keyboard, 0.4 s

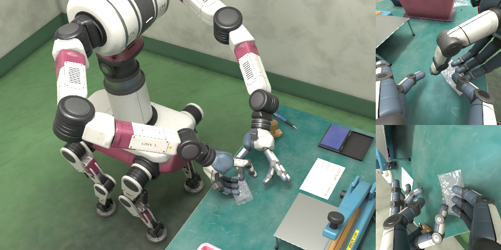R 23 1224 1015, 64 77 2, -77 64 -2, 55, tips 0 -37 145, 23 36 146, 0 35 146, -23 36 147. L 55 1226 1025, -22 59 -78, -94 9 34, 54, tips 0 37 145, 23 -98 133, 0 -35 147, -23 -102 130. Camera 1268, -8 69 72, 99 12 0

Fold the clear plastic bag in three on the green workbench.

R> x1 middle 0 0 1 ring 0 -1 -2 L> a1 f7 s1
